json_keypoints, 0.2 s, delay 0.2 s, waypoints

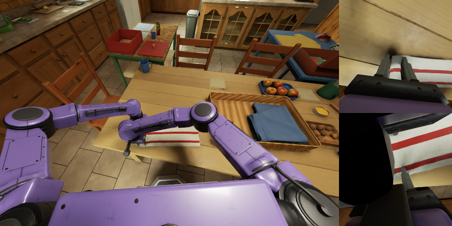R 370 154 15, 5 -8 -100, -10 -99 7, 32. L 474 150 15, -6 -6 -100, -9 -99 7, 32. Base. Camera 120 -3 686, 57 -4 -82, -6 -100 0
{"right": {"points": [364.3, 163.7, 134.1, 372.5, 180.4, 12.7, 367.5, 128.6, 16.4]}, "left": {"points": [481.2, 157.5, 134.0, 471.4, 123.7, 16.3, 475.9, 175.7, 12.7]}, "base": [0.0, 0.0, 0.000]}

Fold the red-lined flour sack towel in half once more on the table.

{"right": {"points": [363.5, 151.9, 131.7, 370.8, 160.0, 10.8, 367.4, 124.1, 13.7]}, "left": {"points": [480.0, 146.3, 131.4, 471.0, 119.4, 13.4, 474.2, 156.1, 10.5]}}
